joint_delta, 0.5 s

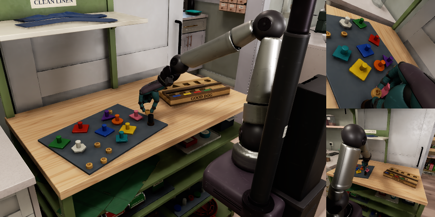R joints 49 19 60 112 14 26 -47, 504 111 88, 4 3 -100, 74 67 5, 7, tips 15 32 124, 15 63 125, 6 45 63, -10 41 57, -22 41 51. Torso joints 600. Base. Camera -322 758 625, 67 -59 -45, -66 -75 2

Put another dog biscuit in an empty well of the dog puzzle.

R529591416360449582471493t501508498i501493498m500499501r500501500l500500500
